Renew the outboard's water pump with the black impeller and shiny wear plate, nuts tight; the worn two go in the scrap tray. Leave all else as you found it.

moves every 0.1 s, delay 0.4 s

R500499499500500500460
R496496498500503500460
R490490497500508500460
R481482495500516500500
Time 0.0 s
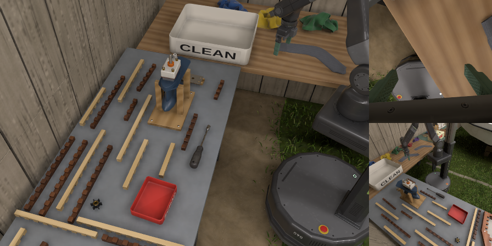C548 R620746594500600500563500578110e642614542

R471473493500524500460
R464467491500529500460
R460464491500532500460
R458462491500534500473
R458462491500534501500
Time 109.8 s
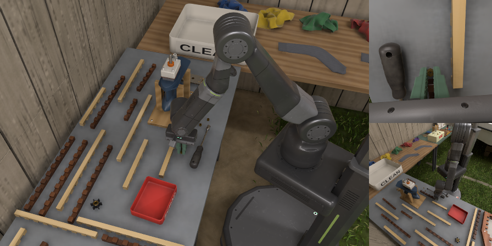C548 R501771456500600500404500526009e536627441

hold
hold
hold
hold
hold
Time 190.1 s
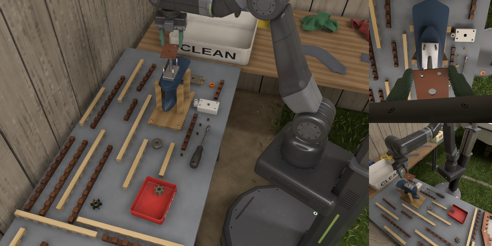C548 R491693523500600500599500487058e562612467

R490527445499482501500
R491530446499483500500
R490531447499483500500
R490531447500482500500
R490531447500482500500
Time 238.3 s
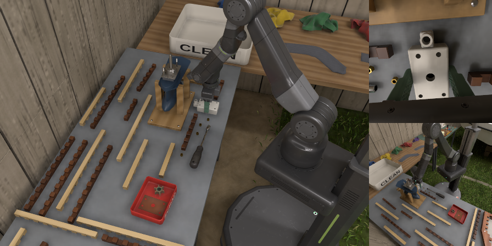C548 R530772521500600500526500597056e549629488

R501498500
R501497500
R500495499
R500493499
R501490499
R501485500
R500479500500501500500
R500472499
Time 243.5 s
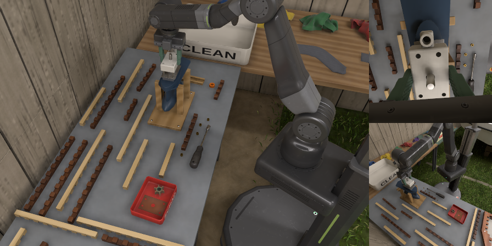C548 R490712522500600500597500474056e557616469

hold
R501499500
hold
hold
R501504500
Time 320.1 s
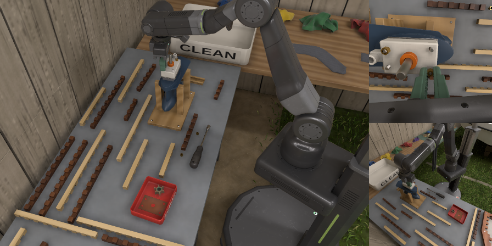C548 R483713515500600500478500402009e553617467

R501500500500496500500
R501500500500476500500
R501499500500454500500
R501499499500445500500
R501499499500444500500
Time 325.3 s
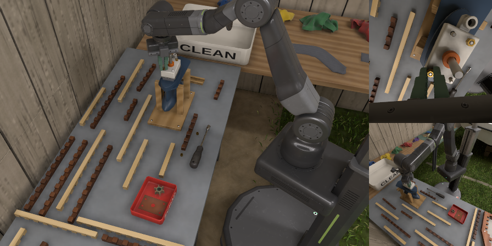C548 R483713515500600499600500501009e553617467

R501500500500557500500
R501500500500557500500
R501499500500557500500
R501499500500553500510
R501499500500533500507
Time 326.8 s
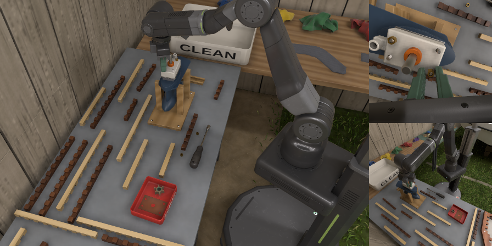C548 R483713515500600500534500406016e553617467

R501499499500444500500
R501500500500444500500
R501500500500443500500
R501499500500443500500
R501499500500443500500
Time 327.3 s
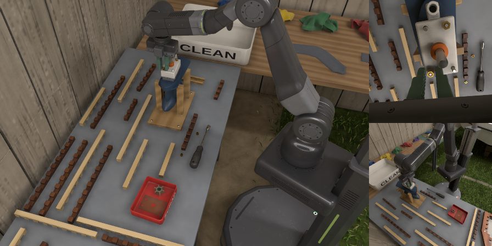C548 R483713515500600500597500476016e554617467

R501499500500443500500
R501499499500443499500
R501499499500443500500
R501499500500443500500
R502499500500443500500
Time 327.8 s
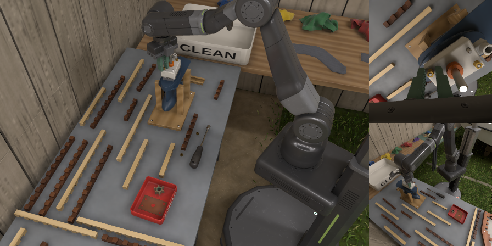C548 R483713515500600500557500582016e553617467

R501500500500443500500
R501499500500444500500
R501499500500444500500
R501499500500443500500
R501499500500443501500
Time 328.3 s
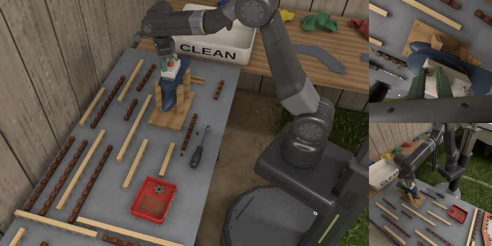C548 R483713515500600500463500593016e553617467

R501499499500443501500
R501499499500447500484
R501500500500467500500
R501500500500489500500
hold
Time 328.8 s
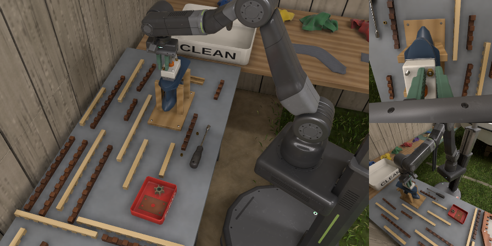C548 R483713515500600500400500500016e554617467

hold
hold
hold
hold
R501499500500524500500
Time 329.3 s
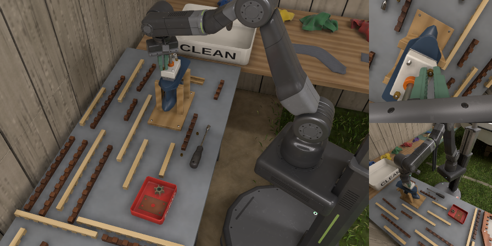C548 R483713515500600500404500471009e553617467

R501499500500547500500
R501499500500554500500
R501499500500555500500
R501499500500556500500
R501499500500556500500
R501499500500555500500
R501499500500555500500
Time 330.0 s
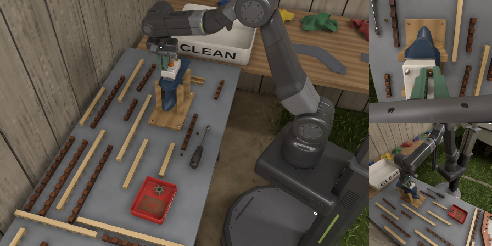C548 R483713515500600500407500537009e553617467

R501499500500555500500
R501499500500556500500
R501499500500556500500
R501499500500555500500
R501499500500555500500
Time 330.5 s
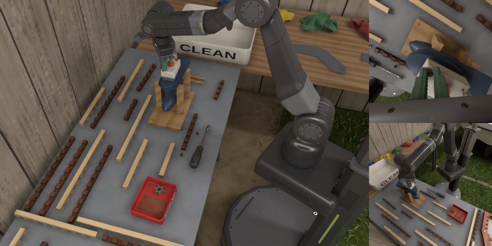C548 R483713515500600500487500599009e553617467

R501499500500556500500
R501499500500556500500
R501499500500555500500
R501499501500555500500
R501499501500554500500
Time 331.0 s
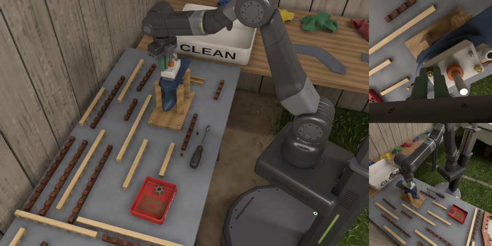C548 R483713515500600500581500559009e553617467

R501499501500544500500
R501499500500533500500
R501499500500529500500
R501499500500526500500
R501499500500516500500
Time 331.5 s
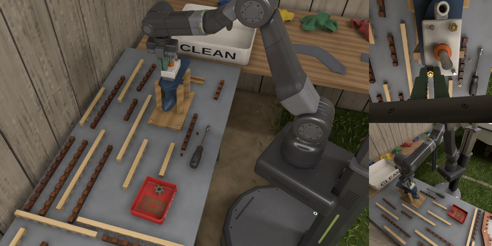C548 R483713515500600500592500462009e553617467

hold
R501499500
R501499500500501500500
hold
R501499500500501500510
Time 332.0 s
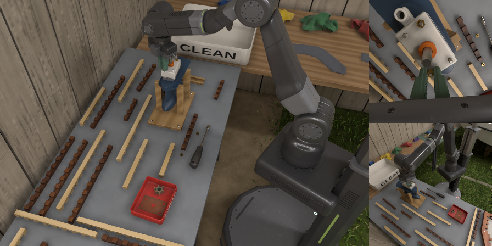C548 R483713515500600500569500428010e553617467

R501499500500501500506
hold
hold
hold
hold
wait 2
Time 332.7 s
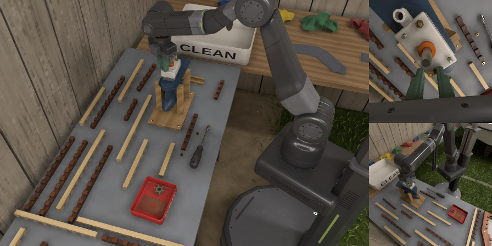C548 R483713515500600500568500427017e553617467

R501496500
R501492500
R501488500
R501484499501498500508
R501478499500490500500
R501474499500483500500
R502473500500480500500
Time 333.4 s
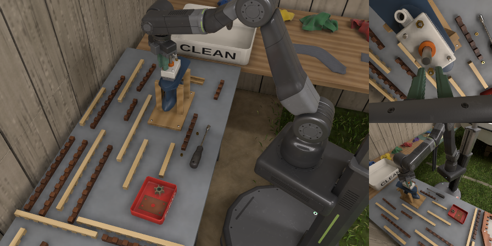C548 R483710515500600500568500427016e554616467

R503475499500480500500
R507485495500482500500
R513498489500483500500
R522509480500476500500
R531518472500467500500
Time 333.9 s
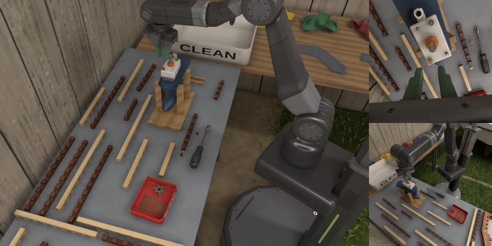C548 R484697515500600500586500450024e558614465

R536525468500460500500
R538530467500457500500
R537534468500456500500
R534537469500455500500
R530543473500454499500
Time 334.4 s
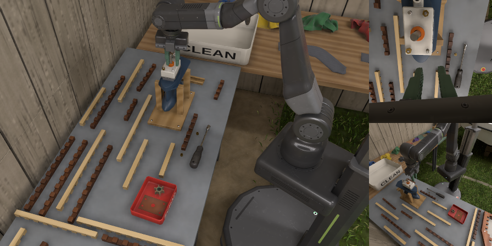C548 R497704503500600500600500502024e569607458

R525548478499454499500
R518553485499456500500
R512556490500461500500
R507558494500476500500
R503556497500491500500
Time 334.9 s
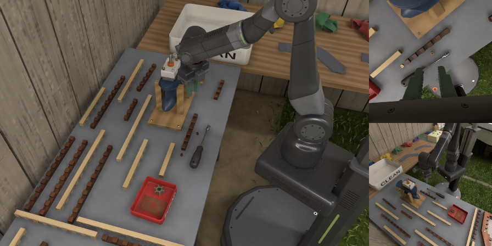C548 R513724488500600500569500572024e574604453

R502548499500497500500
R501538500
R501529500
R501522500
R501516500
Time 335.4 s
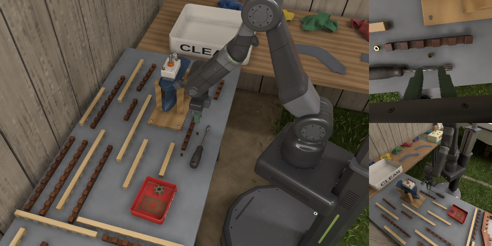C548 R518757484501600500528500596024e551617458

R501510500
R501504500
R501501500
hold
hold
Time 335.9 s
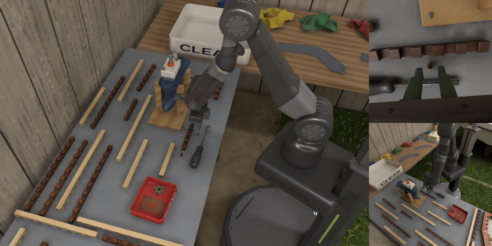C548 R518769484500600500528500596024e541624461

hold
R501500500
R501504500
R501508500
R501509500
R501507499
R501504499
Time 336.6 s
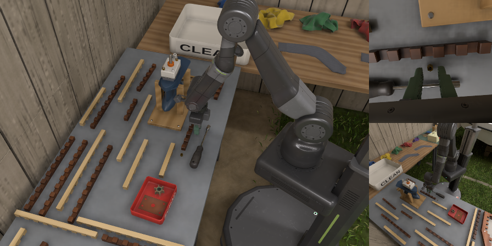C548 R518770484500600500528500596024e541625461

R501502500
R501501500
hold
R501499500500500500476
hold
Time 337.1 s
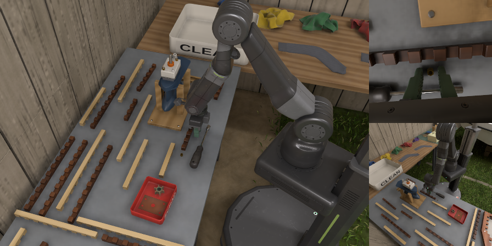C548 R518774484500600500528500596024e537628462

hold
hold
hold
hold
hold
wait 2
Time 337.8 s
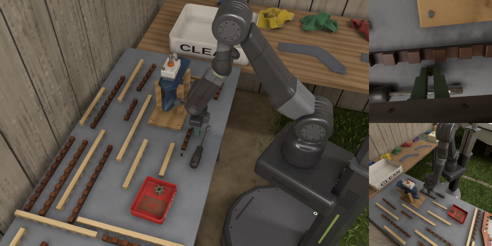C548 R518774484501600500528500596009e537628462

R501497500
R501495500
R501493500
R501490499
R501486499
R501478500
R501469500500499500500
R501456500
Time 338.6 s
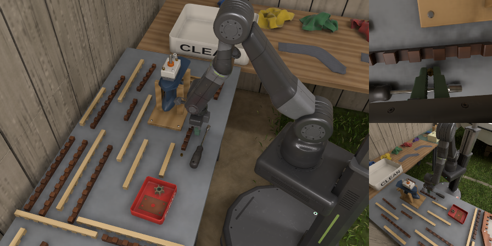C548 R518772484500600500528500596009e540626461

R500444501500497500500
R498438505500492500500
R495437510500485500500
R491439517500475500500
R486443524500467500500
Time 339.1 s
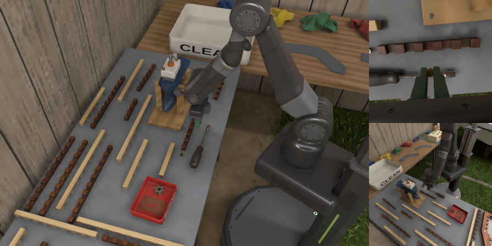C548 R518758484500600500527500596009e551617458

R481448531500463500500
R478452537500462500500
R476456541500462499500
R475459543500462500500
R474464544500463500500
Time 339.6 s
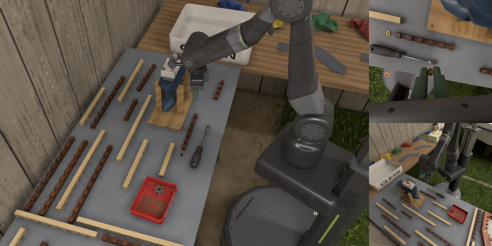C548 R513724492500600500490500599009e573605455

R475470544501464500500
R475484543501466500500
R477499539500469501500
R484513527500473501500
R493522514501478501500
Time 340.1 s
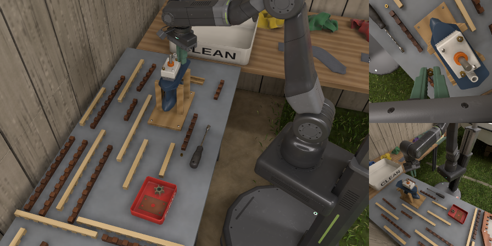C548 R498698516501600500422501563009e566609465

R498522505501488500500
R500518500500496500500
R501513499
R501509499
R501504500
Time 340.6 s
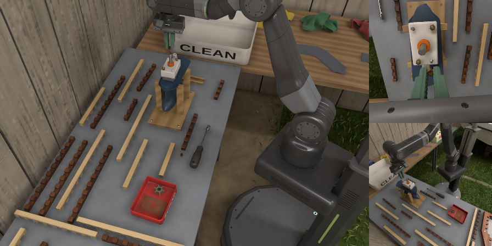C548 R489702531500600500401500517009e556617473

hold
hold
R501499499
hold
hold
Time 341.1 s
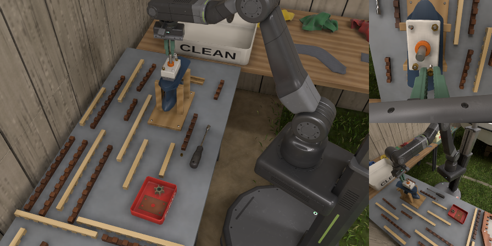C548 R489708531500600500401500515009e555618474

hold
R501500499
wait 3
R501504500
R501509500
R501509499
R501506499
hold
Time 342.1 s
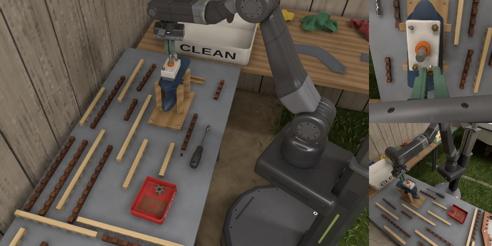C548 R489709531500600500401500515009e555618474

hold
R501500499500508500500
R501500499500519500500
R501500499500535500500
R501500499500550500500
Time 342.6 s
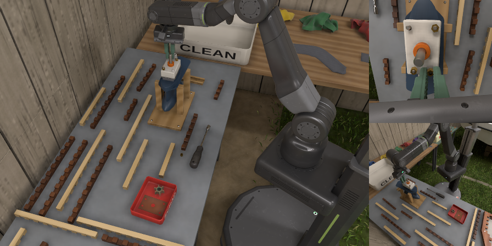C548 R489712531500600500401500515009e554619474

R501500499500556500500
R501500499500557500500
R501500499500557500500
R501500499500557500500
R501500499500557500500
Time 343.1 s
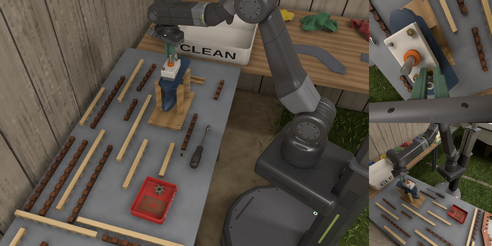C548 R489712531500600500429500570009e554619474

R501500499500557500500
R501500499500558500500
R501500499500558500500
R501500500500557500500
R501500500500557500500
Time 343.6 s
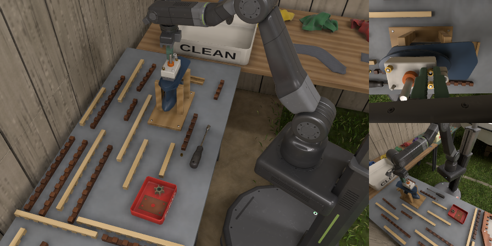C548 R489712531500600500540500592009e554619474

R501500500500557500500
R501500500500557500500
R501500500500557500500
R501500500500557500500
R501500499500557500500
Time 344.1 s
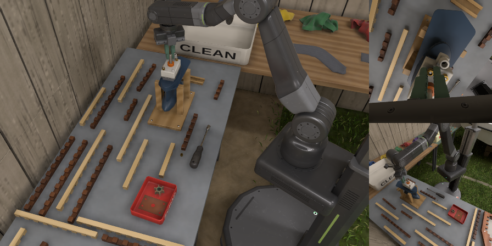C548 R489712531500600500600500506009e554619475

R501500499500557500500
R501500499500557500500
R501500500500554500510
R501500500500533500504
R501500499500511500500
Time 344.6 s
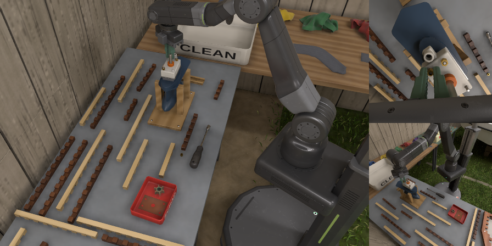C548 R489712531500600500560500420009e554619475

hold
hold
R501499500
R501499500500496500503
R501495500500477500500
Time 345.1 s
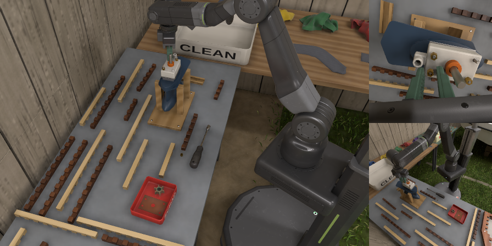C548 R489712531500600500502500400019e554619475

R501492500500456500500
R501493500500447500500
R501496499500446500500
R501498499500446500500
R501499499500445500500
